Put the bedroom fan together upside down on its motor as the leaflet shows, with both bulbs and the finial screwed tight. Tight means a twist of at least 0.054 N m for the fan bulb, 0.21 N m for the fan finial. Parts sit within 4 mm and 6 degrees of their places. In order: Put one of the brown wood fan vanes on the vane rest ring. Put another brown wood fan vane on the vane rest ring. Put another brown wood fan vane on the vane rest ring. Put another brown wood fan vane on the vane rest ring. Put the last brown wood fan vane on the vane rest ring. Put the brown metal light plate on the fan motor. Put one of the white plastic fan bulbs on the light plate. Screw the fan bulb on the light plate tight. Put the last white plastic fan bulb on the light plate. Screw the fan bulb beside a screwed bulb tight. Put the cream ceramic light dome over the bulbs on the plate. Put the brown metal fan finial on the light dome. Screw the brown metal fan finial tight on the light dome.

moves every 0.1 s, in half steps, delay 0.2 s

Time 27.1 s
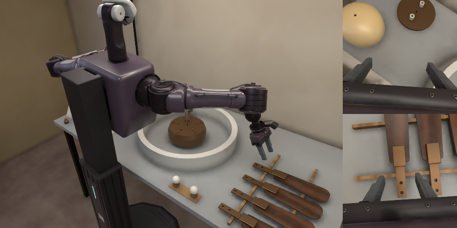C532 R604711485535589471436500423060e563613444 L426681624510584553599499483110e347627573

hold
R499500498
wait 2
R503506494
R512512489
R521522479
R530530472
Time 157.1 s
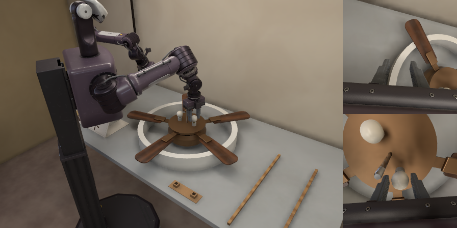C532 R523701553500600500586500551043e506594489 L471668620543584533578483440041e377603633

hold
R498500496
hold
hold
R500500497500500500496
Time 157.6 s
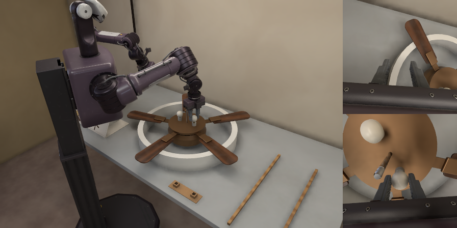C532 R523701553500600500586500551034e506594489 L471668620543584533578483440041e377603633

R500500497500530500500
R500500497501574498500
R497500497501600498500
R498502499500606500500
R500502497500608500500
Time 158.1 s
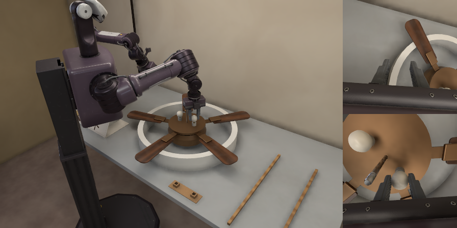C532 R523701553500600500600500506034e508598488 L471668620543584533578483440041e377603633

R498500496501608498500
R498500496501608498500
R498502499500608500500
R498502499500608500500e500512503
R498502499500608500500e499502504
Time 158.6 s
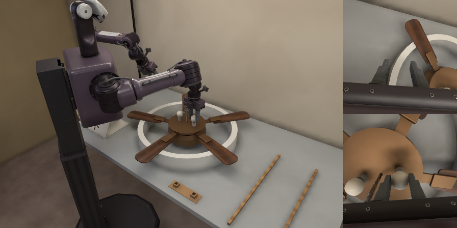C532 R523701553500600500556500417034e511607485 L471668620543584533578483440041e377603633

R497502497500608500500e498498506
R497502497500608500500e498500506
R497502497500608500500e498500506
R498502499500608500500e498496506
R498502499500608500500e498498506
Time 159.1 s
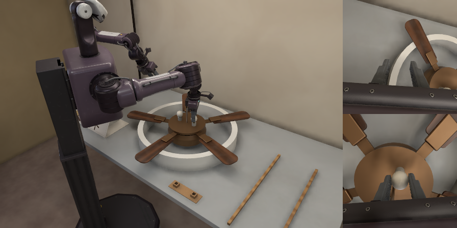C532 R523702553500600500457500410034e511607485 L471668620543584533578483440041e377603633

R498502499500608500500e498498506
R500502497500608500500e498500506
R500502497500608500500e500502500
R500502497500608500500e500498500
R500502497500608500500e499502504
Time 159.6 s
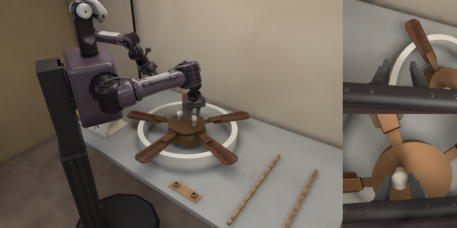C532 R523702553500600500400500491034e511607485 L471668620543584533578483440041e377603633

R500502497500610500500e499502504
R498502496500608500500e500498500
R498502496500608500500e500502500
R500502497500608500500
R500502497500580500500
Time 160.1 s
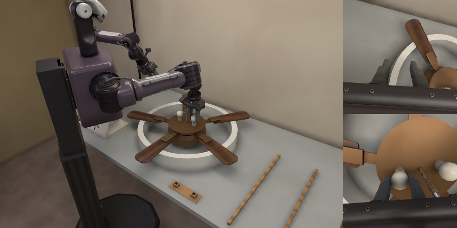C532 R523702553500600500442500582034e511608485 L471669620543584533578483440041e377603633

R498502496500534500500
hold
R497502497500500500500
R497502497500500500510
R497502497500500500509
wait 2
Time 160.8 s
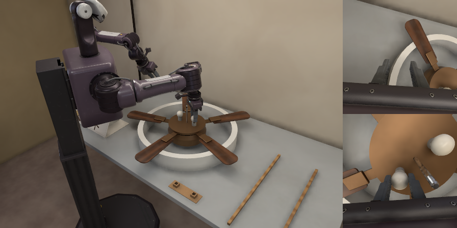C532 R523702553500600500475500597034e511610484 L471668620543584533578483440041e377603633

R500500497
R500500497500472500500e498482506
R500500497500426500500
R498500499500398500500
R498500499502394501500
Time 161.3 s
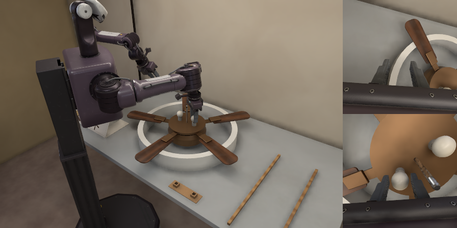C532 R523702553500600500459500591043e511608485 L471668620543584533578483440041e377603633

R500502497502392501500e491468513
R500500497501392498500
R498500496501392498500
R498502496500392500500
R500502497500392500500e485468521
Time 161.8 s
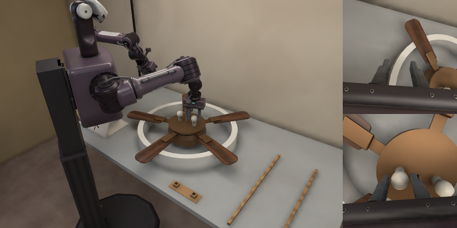C532 R523702553500600500401500512043e509600487 L471668620543584533578483440041e377603633

R498500499500392500500e487472515
R500500497500392500500e492486509
R498502496500392500500e496496505
R500500497501392498500e499498502
R500500497501392498500e500500500
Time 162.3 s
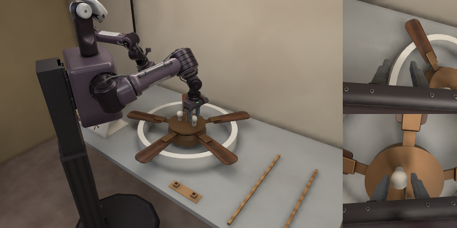C532 R523702553500600499440499420043e507595490 L470668620543584533578483440041e377603633

R498500499500392500500e497496503
R497502497500392500500e498500506
R498502499500392500500e499500502
R498502496500392500500e500504503
R500500497500392500500e500500500
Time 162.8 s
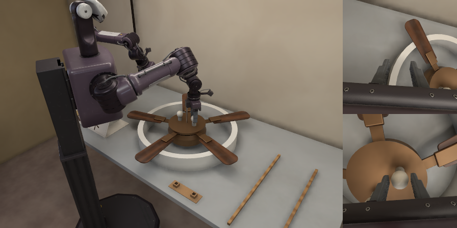C532 R523702553501600500539499408043e507595490 L471668620543584533578483440041e377603633

R500500497500392500500e499498502
R500502497500392500500e498500506
R497502497500392500500e499502504
R497500497500392500500e499498502
R500500497502394501500e499498502
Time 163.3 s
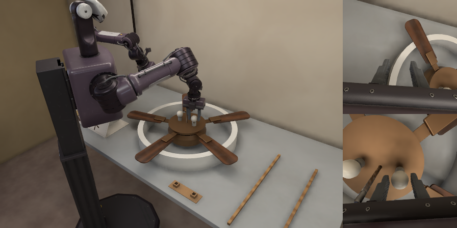C532 R523702553501600500599499487043e507595489 L471668620543584533578483440041e377603633

R500500497500422500500
R500502497500466500500e499502504
R498502499500492500500
R500502497500500500488
hold
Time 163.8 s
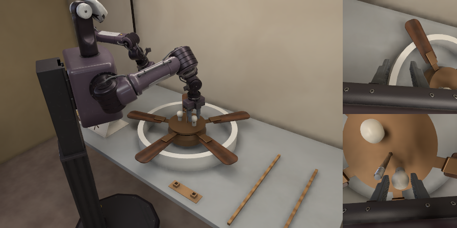C532 R523702553500600500586500551043e507594489 L471668620543584533578483440041e377603633

hold
hold
hold
hold
hold
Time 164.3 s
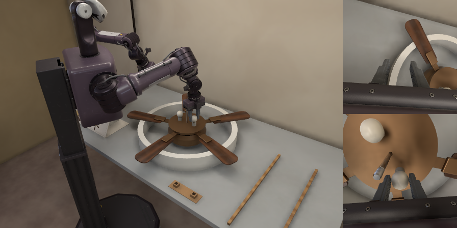C532 R523702553500600500586500551034e507594490 L471668620543584533578483440041e377603633

R497500497500528500500
R497500497500574500497
R500502497501600498500
R500502497501606498500
R500502497500608500500
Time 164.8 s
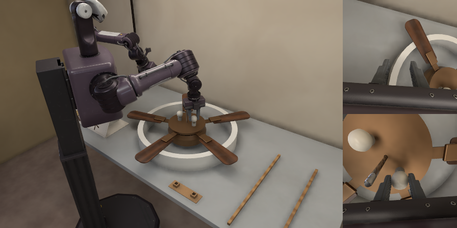C532 R523702553500600500600500507034e508598488 L471668620543584533578483440041e377603633

R500502497500610500500
R500502497501608498500
R500502497501608498500
R500502497500608500500e499510504
R500502497500608500500e498498506
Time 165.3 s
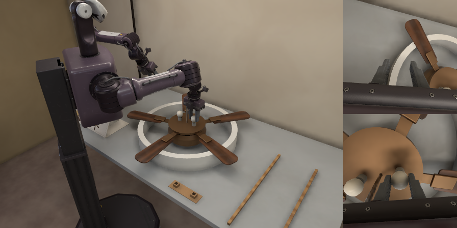C532 R523702553501600500556500417034e511607485 L471668620543584533578483440041e377603633

R500502497500608500500e498498506
R500502497500608500500e498498506
R500502497500608500500e498502506
R500502497500608500500e498500506
R500502497500608500500e498500506
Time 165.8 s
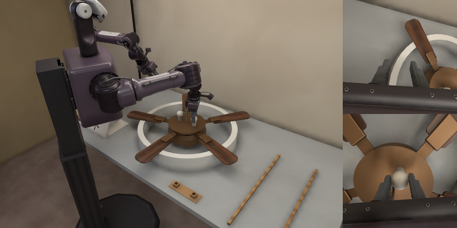C532 R523702553500600500457500410034e511607485 L471668620543584533578483440041e377603633

R498502499500608500500e498500506
R497502497500608500500e499500502
R497502497500608500500e499500502
R497502497500608500500e498500506
R497502497500608500500e499496504
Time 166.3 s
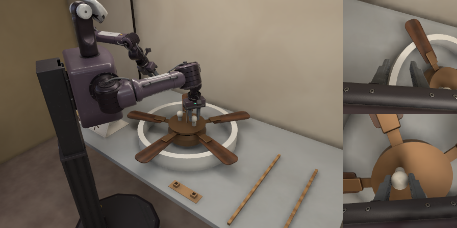C532 R523702553500600500400500492034e511608485 L471668620543584533578483440041e377604633

R497502497500608500500e498498506
R500502497500608500500e498500506
R500502497500610500500
R498502499500608500500e500520500
R498502496500580500500
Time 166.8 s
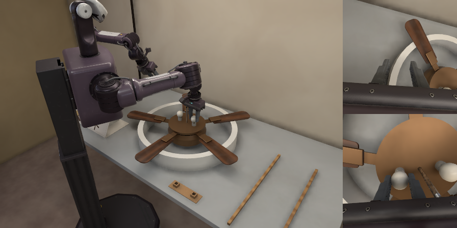C532 R523702553500600500443500582034e511609485 L471668620543584533578483440041e377603633

R498502496500534500500
R497502497500508500500
hold
R497502497500498500510
R497502497500498500509
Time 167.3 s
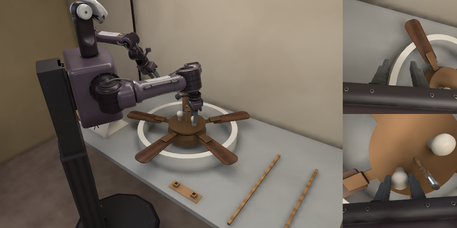C532 R523702553500600500476500597034e511611484 L471668620543584533578483440041e377604633

hold
hold
R500500497
R500500497500472500500
R500500497500430500500e495478512
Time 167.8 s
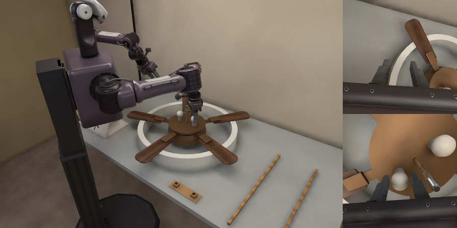C532 R522703553500600500475500597043e511611484 L471668620543584533578483440041e377604633

R500500497500404500500
R500502497500396500500
R498502496500396500500e491470513
R498500499503396500500
R500500497502396501500
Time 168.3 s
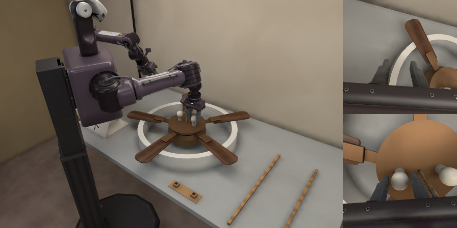C532 R523703553500600499411500545043e510604486 L471669620543584533578483440041e377603633

R500500497500396500500
R500500497500396500500e486464517
R497502497500396500500
R500500497501396498500e491482511
R500500497501396498500e497496503
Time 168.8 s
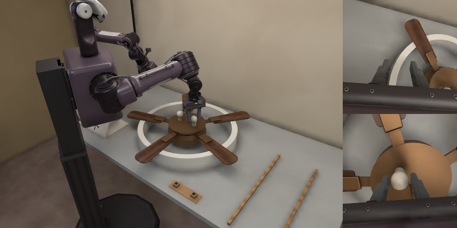C532 R523702553500600499414499448043e507596489 L471668620543584533578483440041e377603633

R500500497500396500500e497498503
R500502497500396500500e496498507
R500502497500396500500e499498502
R497500497500396500500e500500500
R497500497500398500500e499500502
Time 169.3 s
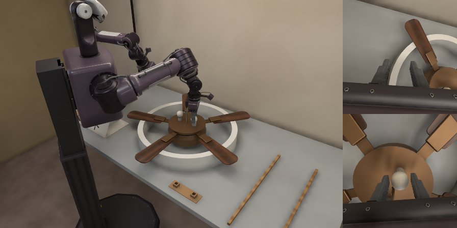C532 R523702553500600499498499400043e507595490 L471668620543584533578483440041e377603633

R498502499500396500500e499500502
R500502497500396500500e499498502
R500500497500396500500e500500500
R500500497502396501500e499498502
R498502499502396501500e499498502
